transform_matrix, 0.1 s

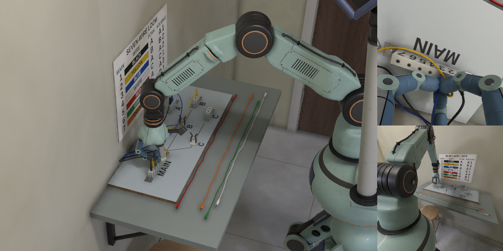R 547 177 55, 0 0 -100, 13 99 0, 2, tips 0 -10 133, 7 3 131, -8 5 133. Base. Camera -9 1444 1254, 26 -75 -61, -94 -34 2
matrix: -0.991 0.130 -0.005 0.547 0.130 0.991 0.000 0.177 0.005 -0.001 -1.000 0.055; gripper: 0.002; thumb: 0.000 -0.010 0.133; index: 0.007 0.003 0.131; middle: -0.008 0.005 0.133
base: 0.000 0.000 0.000

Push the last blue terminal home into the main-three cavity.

matrix: -0.991 0.131 -0.008 0.548 0.131 0.991 -0.001 0.177 0.007 -0.002 -1.000 0.049; gripper: 0.007; thumb: 0.000 0.006 0.120; index: -0.012 -0.007 0.113; middle: 0.013 -0.008 0.113
